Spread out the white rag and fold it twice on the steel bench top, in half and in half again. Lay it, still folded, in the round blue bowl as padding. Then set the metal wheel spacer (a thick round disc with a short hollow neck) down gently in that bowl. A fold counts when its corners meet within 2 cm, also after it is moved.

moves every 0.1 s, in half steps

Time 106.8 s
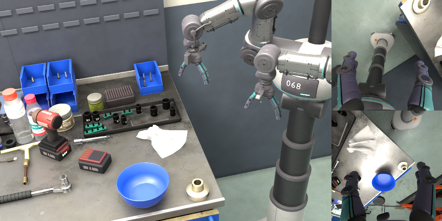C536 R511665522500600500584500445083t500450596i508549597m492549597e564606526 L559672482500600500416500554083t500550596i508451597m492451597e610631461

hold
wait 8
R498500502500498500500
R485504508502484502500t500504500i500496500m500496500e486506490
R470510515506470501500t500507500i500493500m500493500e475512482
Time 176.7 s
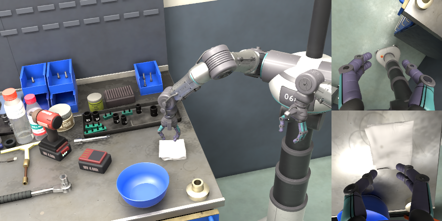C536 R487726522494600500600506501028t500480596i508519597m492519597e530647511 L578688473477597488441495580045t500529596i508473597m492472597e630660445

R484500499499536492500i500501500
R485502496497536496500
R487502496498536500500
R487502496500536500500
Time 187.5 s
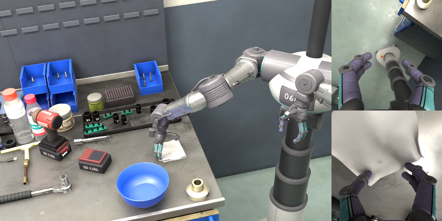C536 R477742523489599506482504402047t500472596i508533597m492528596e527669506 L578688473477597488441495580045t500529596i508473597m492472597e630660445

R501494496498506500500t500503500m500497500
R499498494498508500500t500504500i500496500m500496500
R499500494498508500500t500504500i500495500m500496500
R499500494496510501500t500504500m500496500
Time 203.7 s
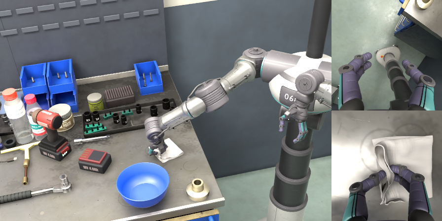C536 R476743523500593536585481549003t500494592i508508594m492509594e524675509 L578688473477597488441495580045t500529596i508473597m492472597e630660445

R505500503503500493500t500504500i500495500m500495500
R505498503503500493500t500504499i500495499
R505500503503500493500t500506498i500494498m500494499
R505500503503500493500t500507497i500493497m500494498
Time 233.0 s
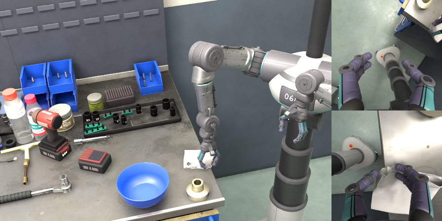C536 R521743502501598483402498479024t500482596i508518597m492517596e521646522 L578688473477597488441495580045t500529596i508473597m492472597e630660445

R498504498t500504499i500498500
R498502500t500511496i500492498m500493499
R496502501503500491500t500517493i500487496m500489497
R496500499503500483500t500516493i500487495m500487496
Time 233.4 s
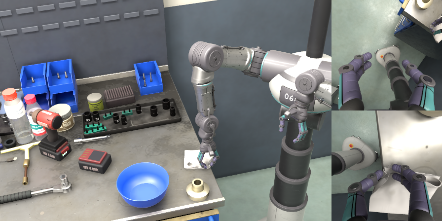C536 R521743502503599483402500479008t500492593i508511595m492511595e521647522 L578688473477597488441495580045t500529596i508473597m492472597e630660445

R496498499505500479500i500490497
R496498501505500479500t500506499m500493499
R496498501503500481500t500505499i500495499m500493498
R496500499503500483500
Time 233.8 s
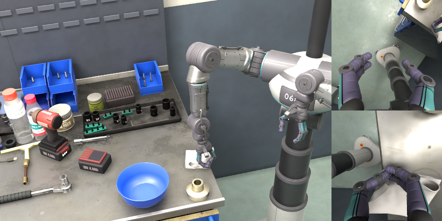C536 R520743502516598486403513480000t500499591i508503593m492506594e519648524 L578688473477597488441495580045t500529596i508473597m492472597e630660445

R496500499503500483500t500503499i500497500m500494498
R496500499504500485500t500501501i500500501m500497500
Rt500499501i500502501m500498500
Rt500498502i500502501m500499501
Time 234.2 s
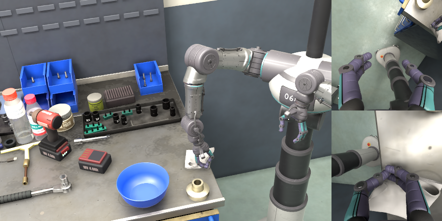C536 R519743502527596488405525480000t500498593i508504595m492505595e518650524 L578688473477597488441495580045t500529596i508473597m492472597e630660445

R500500500500500498500t500498502m500500501
Rt500497502i500502501m500501501
hold
Ri500501501
Rm500502501
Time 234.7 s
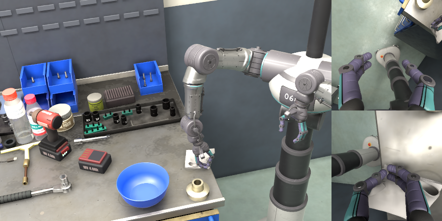C536 R519743502528595488405525480000t500495595i508506596m492504595e517650524 L578688473477597488441495580045t500529596i508473597m492472597e630660445

R500500500500500502500t500499501i500501501
R502502500496500515500
R504504501494500529500
R504502501493500535500
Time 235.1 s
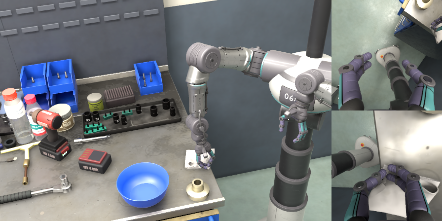C536 R519743502514598486403511480000t500494596i508507597m492504595e519648523 L578688473477597488441495580045t500529596i508473597m492472597e630660445

R502504502491500536500
R502504502491500536500
R502504502491500536500
R502506500494500523500
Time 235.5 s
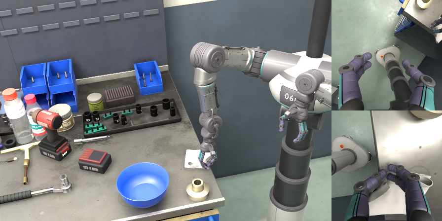C536 R520743502489597480403485480000t500495595i508507597m492504595e522647520 L578688473477597488441495580045t500529596i508473597m492472597e630660445

hold
R498504500500500502500
hold
R500500500t500496501i500502500m500504502
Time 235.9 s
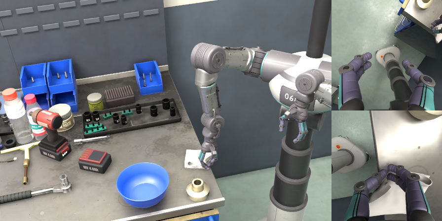C536 R520743502488597480404483480000t500495595i508507597m492505595e522647519 L578688473477597488441495580045t500529596i508473597m492472597e630660445

R500496500t500490501i500507500m500509502
R498492500t500487501i500510500m500512501
R500488502t500489500i500509500m500511500
R507480503503504493500t500494500i500506500m500507500
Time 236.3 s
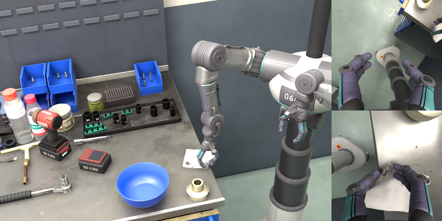C536 R520741502488597480403484480022t500483596i508516597m492516597e523645520 L578688473477597488441495580045t500529596i508473597m492472597e630660445

R509474505506510487500
R511472506508512485500
R511474508508512485500
R509482505504508489500
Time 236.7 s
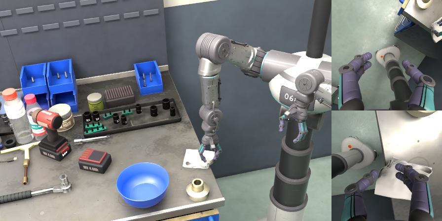C536 R522736503498599486401496488026t500481596i508518597m492518597e526639521 L578688473477597488441495580045t500529596i508473597m492472597e630660445

hold
hold
R500500502
R500500502500502500500t500499500i500501500
R498500500502520500500
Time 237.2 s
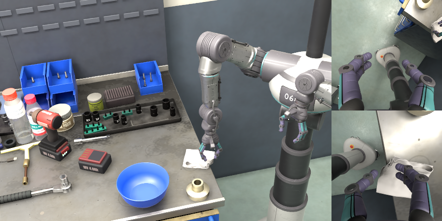C536 R522735504498599486400497491026t500481596i508518597m492518597e527638521 L578688473477597488441495580045t500529596i508473597m492472597e630660445

R495502497504542499500
R495502497506554499500
R495502497506556499500
R493502497504554499500
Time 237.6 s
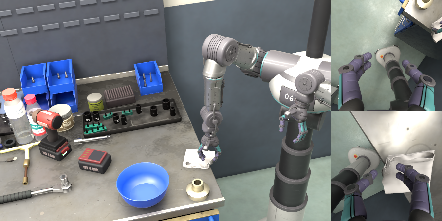C536 R521736503495600492404497529027t500480596i508519597m492518597e531639516 L578688473477597488441495580045t500529596i508473597m492472597e630660445

R493502497504554497500
R493502497506554499500
R495502497506554499500
R495500497506554499500
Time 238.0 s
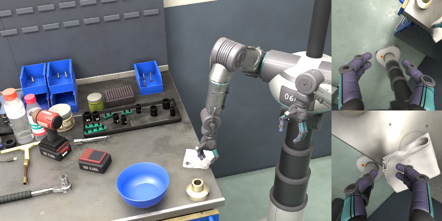C536 R520736502494600498424496565027t500480596i508519597m492518597e537640511 L578688473477597488441495580045t500529596i508473597m492472597e630660445

R495502497506554499500
R495502497504554499500
R493502497504554499500
R493502497506556499500
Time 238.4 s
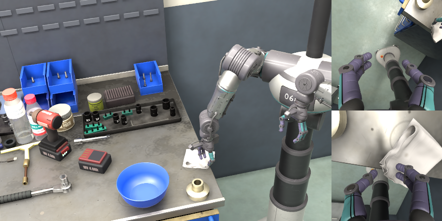C536 R518737502495600504456494590027t500480596i508519597m492518597e545644504 L578688473477597488441495580045t500529596i508473597m492472597e630660445

R495502497506556499500e523520480
R495502497506554499500e507514491
R494502499506554499500
R492500499504554499500e495510497
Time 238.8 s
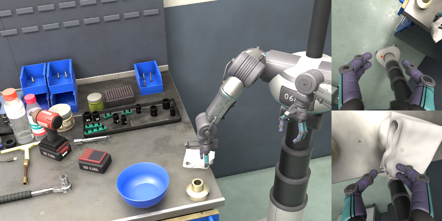C536 R517737501499599510495490599027t500480596i508519597m492518597e548648500 L578688473477597488441495580045t500529596i508473597m492472597e630660445

R493500497504552499500e488504502
R496502499504536499500
hold
hold
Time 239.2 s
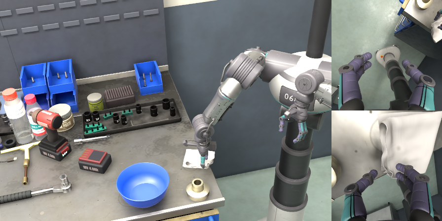C536 R516738501501599512516488598027t500480596i508519597m492518597e547649500 L578688473477597488441495580045t500529596i508473597m492472597e630660445

R502508500
R500516500
R500520500
R500518502
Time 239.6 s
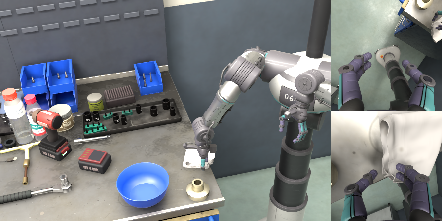C536 R516741501501599512516488598027t500480596i508519597m492518597e546651500 L578688473477597488441495580045t500529596i508473597m492472597e630660445

R500518502
R500518500t500502500i500498500m500499500
R500512502t500504499i500497499m500497499
Rt500508498i500493498m500493498
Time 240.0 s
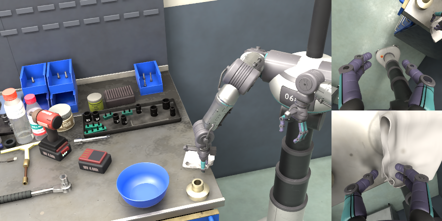C536 R516743501501599512516488598023t500482595i508517596m492517596e544653500 L578688473477597488441495580045t500529596i508473597m492472597e630660445

R501506506502500498500t500514496i500490497m500489497
R501504508t500512496i500491497
R501500506492500501500t500513495i500489497m500489497
R501498504482500503500i500491498m500491498
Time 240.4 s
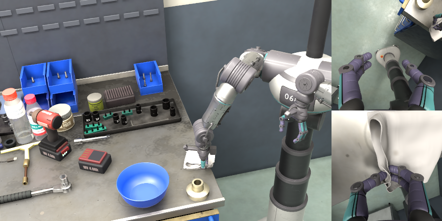C536 R517744502501600508516492598000t500496591i508507594m492507594e543652501 L578688473477597488441495580045t500529596i508473597m492472597e630660445

R501498506478500503500t500505499i500494499
R501498508476500504500t500506498i500494498
R501498508474500504500t500508497i500493498m500492498
R501498508474500504500m500493498
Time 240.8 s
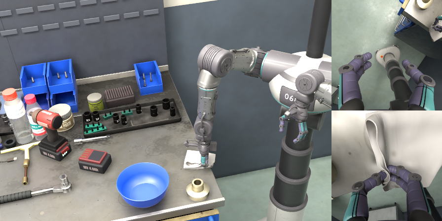C536 R517743503498599490516510598000t500495593i508506594m492506594e527647514 L578688473477597488441495580045t500529596i508473597m492472597e630660445

R501498506472500504500t500507497i500494498
R501498504472500504500t500506498i500495499m500495499
R498498502482500503500t500503499i500497499m500497499
Rt500501500i500499500m500498500
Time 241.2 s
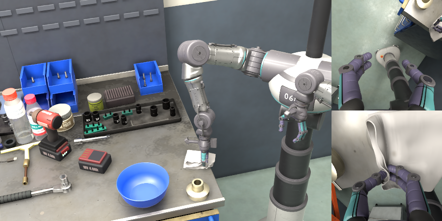C536 R517743504496597475515526596000t500495594i508506595m492505595e512651536 L578688474477597488441495580045t500529596i508473597m492472597e630660445

Rt500500501m500499500
Rt500499501i500500501m500500501
R500500502t500499501
hold
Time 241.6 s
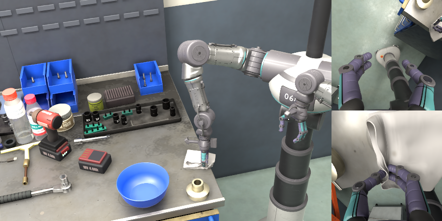C536 R517743504496597475515525596001t500493595i508506596m492505596e512651536 L578688473477597488441495580045t500529596i508473597m492472597e630660445

R500500502494502501500
R501500504484500502500
R501498506476500504500
R501498504474500504500i500501500
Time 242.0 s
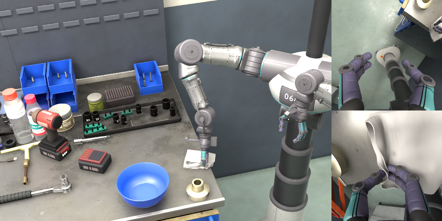C536 R517743504494593463515538592001t500493595i508506596m492505596e508656546 L578688473477597488441495580045t500529596i508473597m492472597e630660445

R500498502474500504500m500501500e486550579
R501498504474500504500
R501498504478500503500e500546565
R500498502
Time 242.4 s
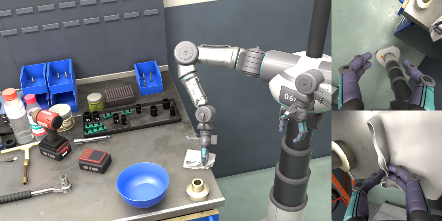C536 R517742505492585448514552584002t500493595i508507596m492506596e506666562 L578688473477597488441495580045t500529596i508473597m492472597e630660445

R500498498504500499500t500499500i500501500m500501500
R499498494516500498500t500495501i500504501m500505501e497478470
R499496492522500497500t500491501i500508501m500509501
R501496494526500496500t500491500i500509500m500510500
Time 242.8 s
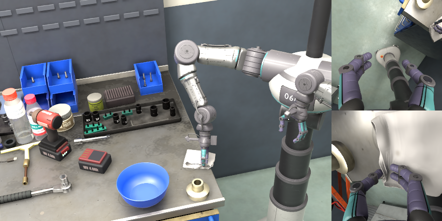C536 R517742504493591459514542590013t500487596i508512597m492511597e506662557 L578688473477597488441495580045t500529596i508473597m492472597e630660445

R501498494526500496500t500494500m500507500
R499498492526500496500e517456428
R499498494526500496500e528458419
R501496494526500496500t500499500
